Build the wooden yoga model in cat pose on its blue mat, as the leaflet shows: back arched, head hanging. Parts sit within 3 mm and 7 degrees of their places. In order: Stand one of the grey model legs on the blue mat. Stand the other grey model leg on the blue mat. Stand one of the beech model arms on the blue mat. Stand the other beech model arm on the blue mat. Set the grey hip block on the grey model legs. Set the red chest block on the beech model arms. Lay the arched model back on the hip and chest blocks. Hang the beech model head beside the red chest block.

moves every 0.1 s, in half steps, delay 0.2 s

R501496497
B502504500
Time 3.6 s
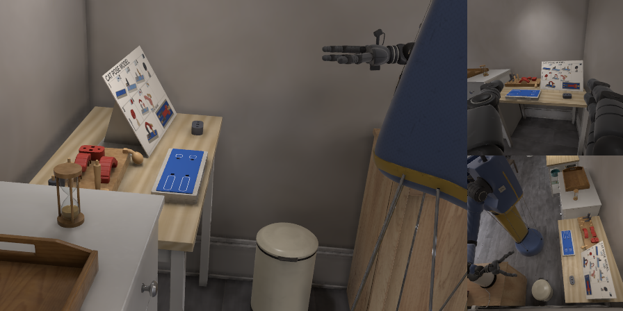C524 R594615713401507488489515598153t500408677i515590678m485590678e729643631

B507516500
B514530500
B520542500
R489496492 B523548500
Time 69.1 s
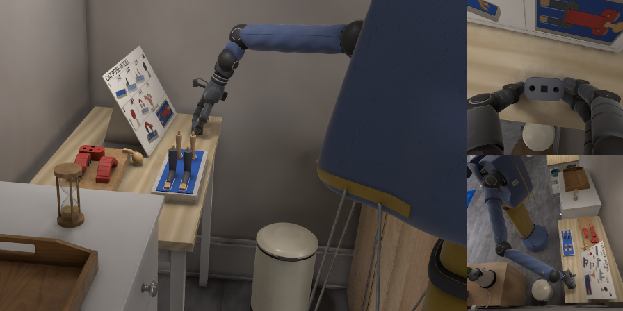C524 R483694741464593499499500600067t500453676i515541678m485541678e606593688

hold
hold
R501494497
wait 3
R501478497500498500500
R501460493500494500500
R498448467500484500500
R497448436500472500500
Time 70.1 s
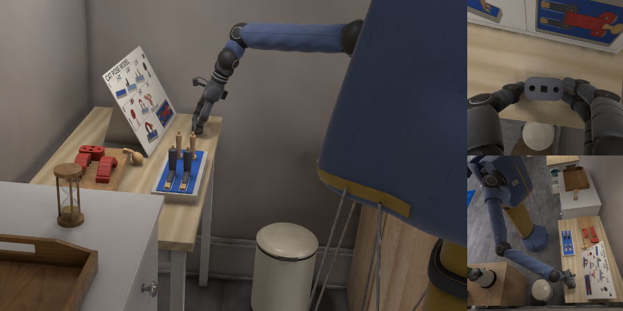C524 R483690741464593499497500600067t500453676i515541678m485541678e607591688

R494448412500466500500
R494452404500464500500
R492454400499464498500
R493454399499464498500e496484505
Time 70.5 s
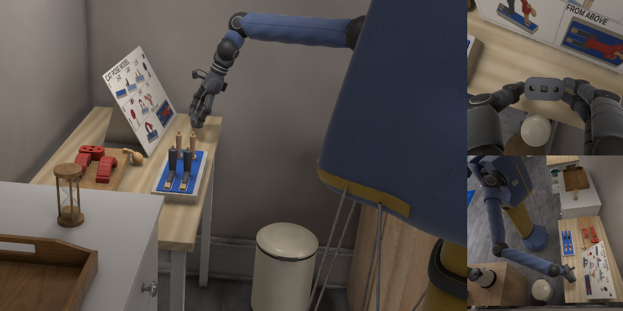C524 R481679722465593491472499596067t500453676i515541678m485541678e611589690

R493454399497464499500e492480506
R493454399497464499500e488466511
R491454398497464499500e483452514
R492452400499464498500e478446514
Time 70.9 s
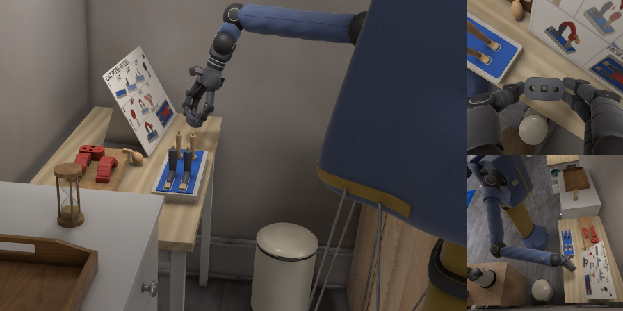C524 R480672704469594484452499588067t500453676i515541678m485541678e612585691

R492452397499462498500e476436515
R492452396497462499500e472428515
R491452398497464499500e466424514
R492454397497464499500e461440507
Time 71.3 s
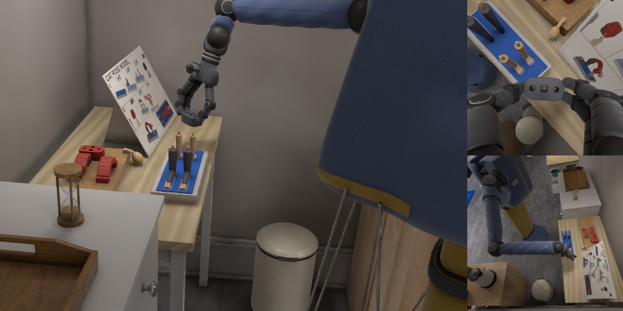C524 R479663684474594477431499573067t500453676i515541678m485541678e608571695

R492454397497464499500e459444504
R492452396497462499500e451438501
R492452397499462498500e447438499
R492454397499464498500e447454494
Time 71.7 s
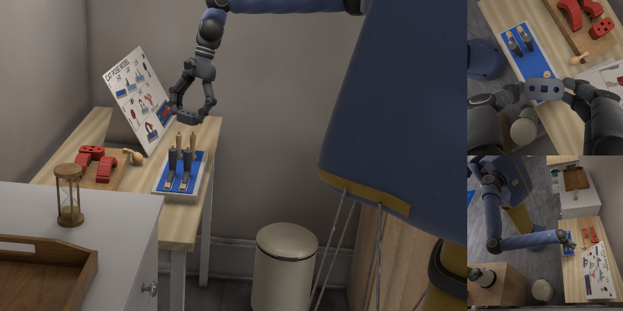C524 R477652661482594469413500550067t500453676i515541678m485541678e601558696

R492460400499464498500e439450492
R492472409500464500500e438456490
R494500433500466500500e446480488
R497528461497470499500
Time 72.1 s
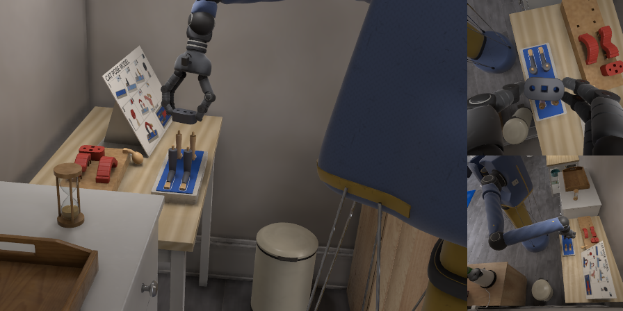C524 R476646643490594467404500529067t500453676i515541678m485541678e589547695

R499548482497476499500
R501548493500480500500
R501540497500486500500
R500530496500490500500
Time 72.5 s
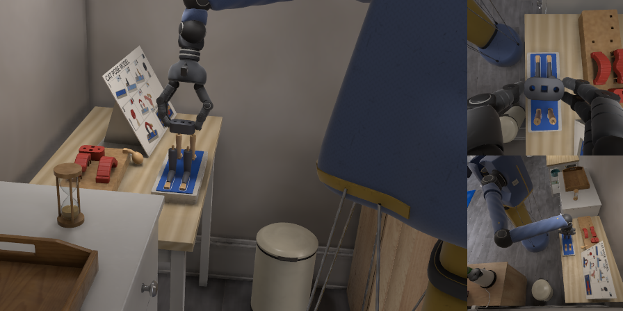C524 R475655639496593465401500511067t500453676i515541678m485541678e582550693

R500514496
hold
hold
hold
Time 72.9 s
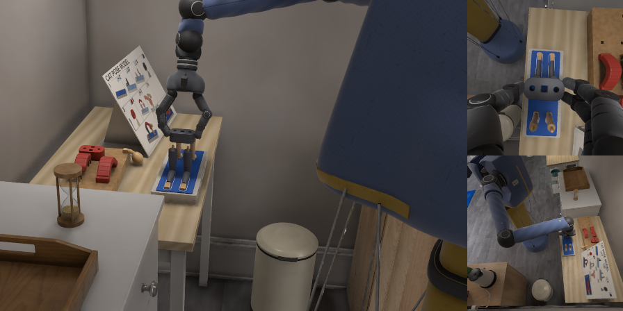C524 R475659638498593464400500507067t500453676i515541678m485541678e580552692

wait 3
R500498496
R500498491
R499498489
R499498489
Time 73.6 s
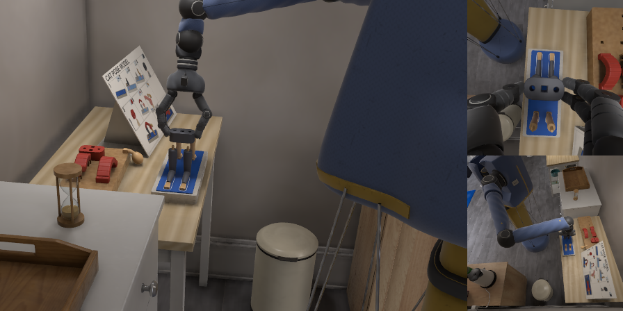C524 R475659638498593464400500507067t500453676i515541678m485541678e580552692

R499498489
R501500488502502499500
R501500488
R498500488
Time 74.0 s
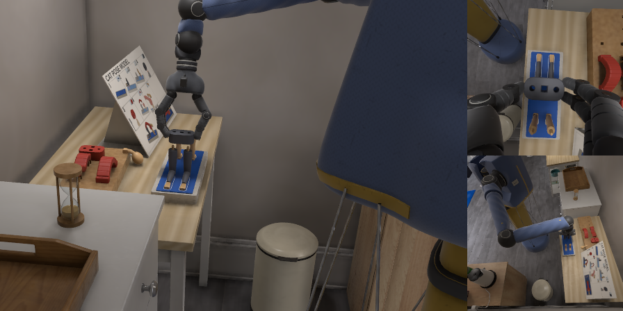C524 R475659636498593464400500507067t500453676i515541678m485541678e579553692

R498500488
R499502489500502500500
R500504491
R501504493
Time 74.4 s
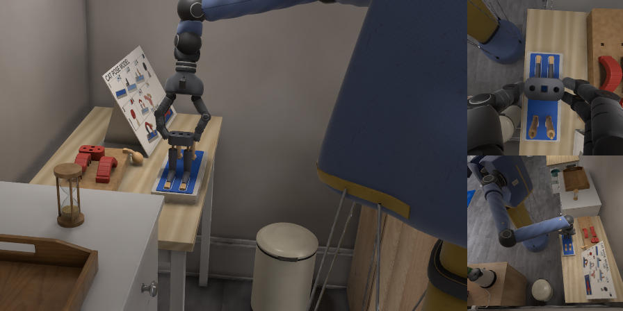C524 R475660634498594465400501508067t500453676i515541678m485541678e579553691

R500502496
R501502497
R501502497
R501502497
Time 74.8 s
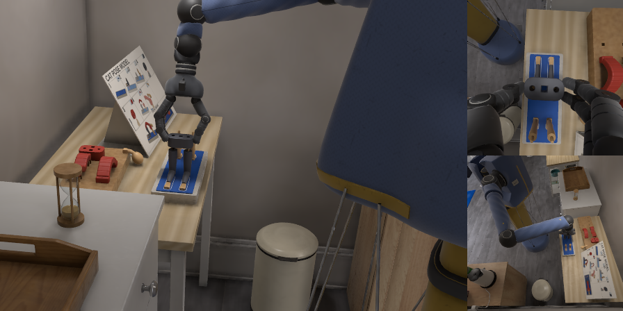C524 R474662634498594465400501508067t500453676i515541678m485541678e578554691

R501502497
R501504497
R501506497
R501506497
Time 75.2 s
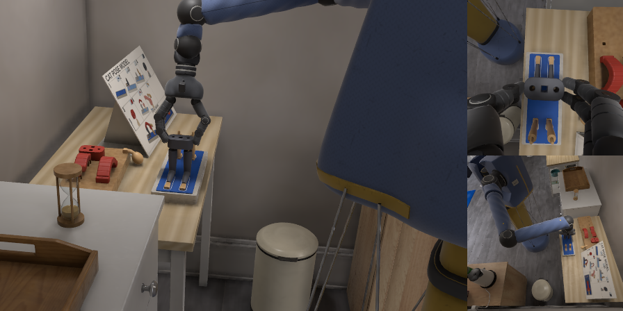C524 R475663634498594465400501508067t500453676i515541678m485541678e578555691

R501506497
R501506497e495500498
R501504497
R501496497
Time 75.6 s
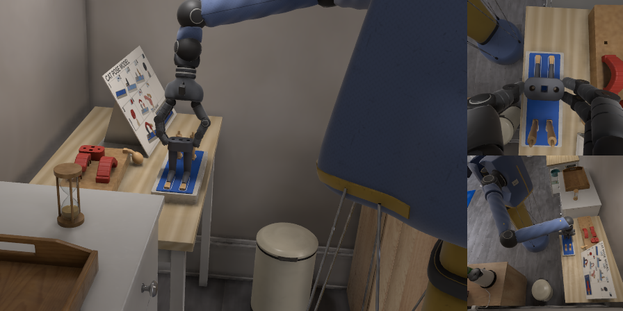C524 R475665634498594465400501508067t500453676i515541678m485541678e578555691

hold
hold
hold
hold
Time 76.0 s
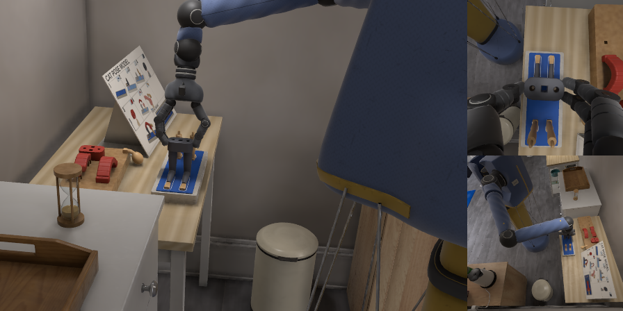C524 R474665634498594465400501508067t500453676i515541678m485541678e578555691

hold
Rt500518498i500486498m500486498
R501498497t500507499i500495499m500495499
Rt500499500i500501500m500501500
Rt500498500i500502500m500502500
Rt500497500i500503500m500503500
Rt500497500i500504500m500504500
Rt500489500i500513500m500513500
Rt500482500i500520500m500520500
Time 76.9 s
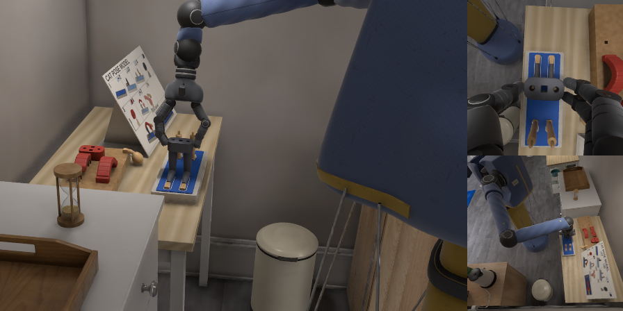C524 R474665634498594465400501508073t500449676i515544678m485544678e578555691

Rt500487500i500518500
Rm500510500
Ri500504500m500504500
hold
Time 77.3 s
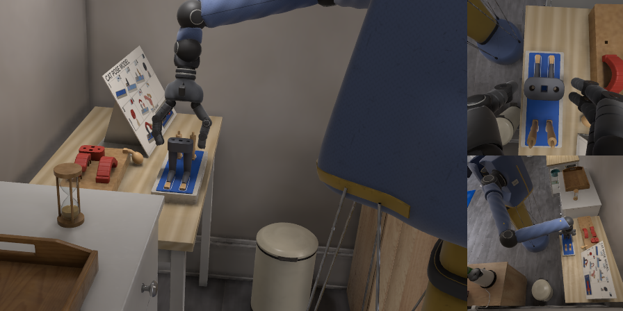C524 R475665634498594465400501508107t500434677i515563678m485563678e578555691

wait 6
R501494497
R501480497
R500464500
R496448500506500499500
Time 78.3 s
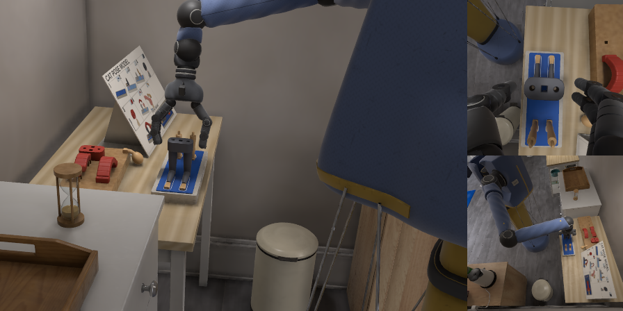C524 R474663634498594465400501508110t500434677i515565678m485565678e578554691

R485444501511498499500e475456495
R450460504520498499500e430436479
R416488509526498497500e392432456
R395502511530498497500e373434441
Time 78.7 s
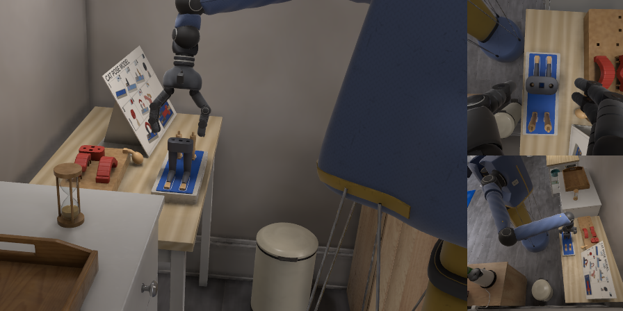C524 R470654635498596472400500508110t500433677i515565678m485565678e572545690

R389504514531498499500e374448434
R395506516531498499500e382476429
R396500517532498501500e385484421
R397506515534498500500e386492414
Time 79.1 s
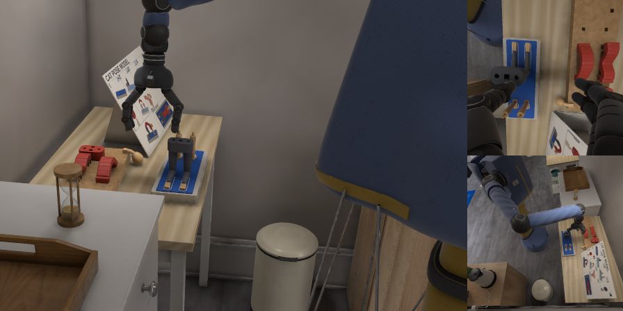C524 R448655640500600491400501506110t500433677i515565678m485565678e547535677

R394506514532496501500e383494402
R393504512532496501500
R394508514534498500500
R396506513534498500500
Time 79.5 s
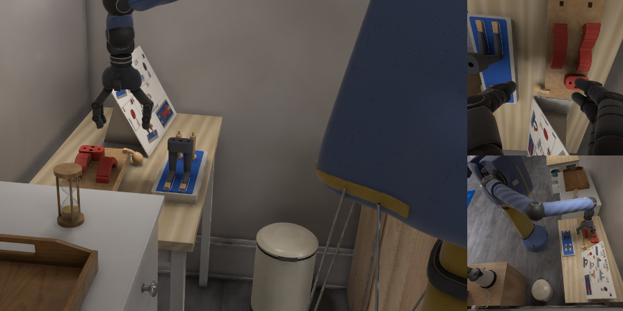C524 R426657644501599513400501504110t500433677i515565678m485565678e524533658

R402510512532498501500
R427526508530498502500
R458542502526498502500
R484542500519498501500e470540444
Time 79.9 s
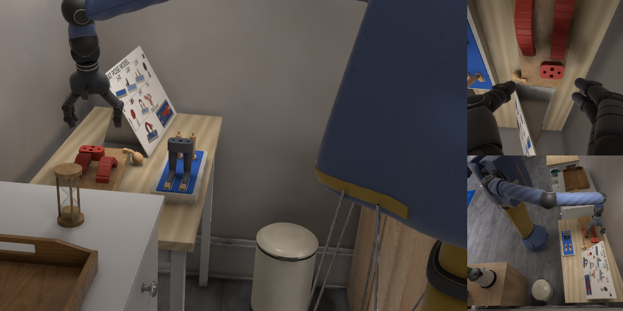C524 R406660648502594533400501503110t500433677i515565678m485565678e505538634

R497534499514498501500e479530461
R501518497
hold
hold
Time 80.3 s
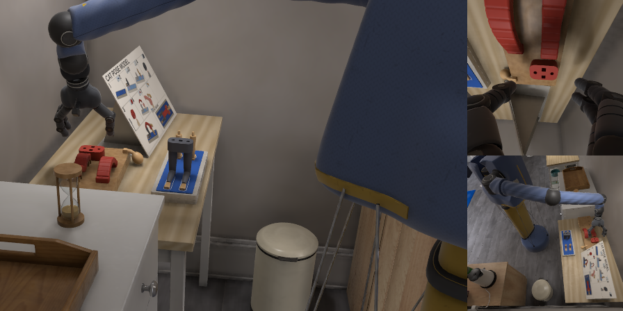C524 R404668648502591542400501503110t500433677i515565678m485565678e500543627

hold
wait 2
R504498498
R504500498
hold
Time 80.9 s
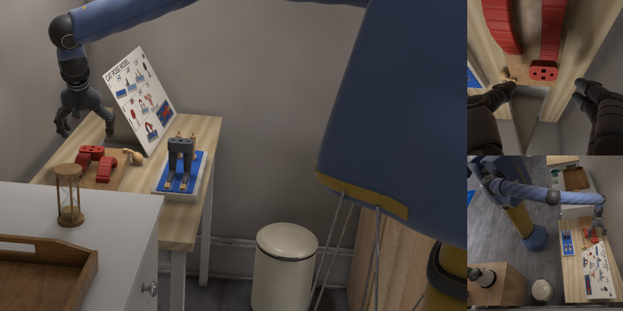C524 R404668648501591542400500502110t500433677i515565678m485565678e500543627

hold
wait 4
R504516503502500499500t500507500i500495500m500495500
R506536506
R506550508503500501500i500495500
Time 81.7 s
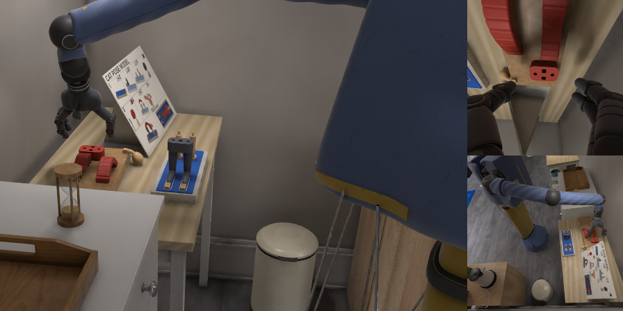C524 R404668648501591542400500502110t500434677i515565678m485565678e500544627

R505548509503500501500t500501500i500495500m500495500
R504544507i500495500m500495500
R505536504t500501500i500495500m500495500
R503528501t500503500i500495500m500495500
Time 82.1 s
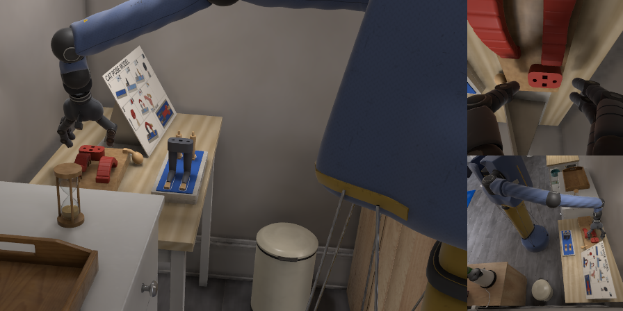C524 R405679651502590543400501503097t500440677i515559678m485559678e500552625

R502522499t500504500i500495500m500495500
R501512497i500495500m500495500
Rt500503500i500495500m500495500
Rt500503500i500495500m500495500
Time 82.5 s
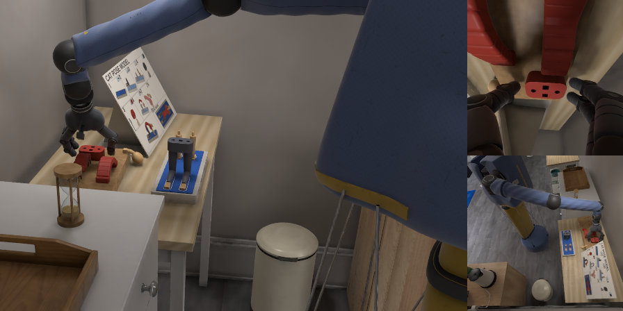C524 R405685652502590543400501503088t500443677i515552678m485552678e500556624

Rt500505500i500495500m500495500
Rt500505500i500495500m500495500
R501498497502500499500t500505500i500495500m500495500
Rt500505500i500495500m500495500
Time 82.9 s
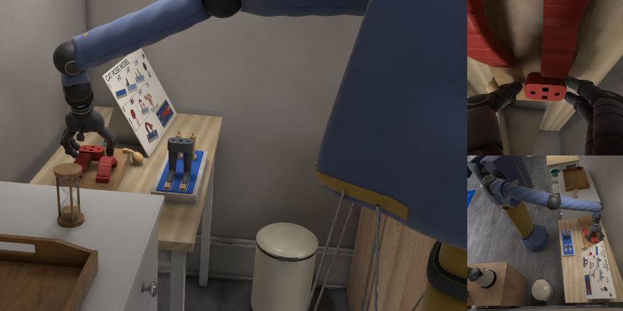C524 R405685652502590543400501502077t500448677i515547678m485547678e500556624

Rt500505500i500495500m500495500
Rt500500501i500495500m500499500
Rt500504500i500497500m500497500
Rt500513498i500491498m500491498
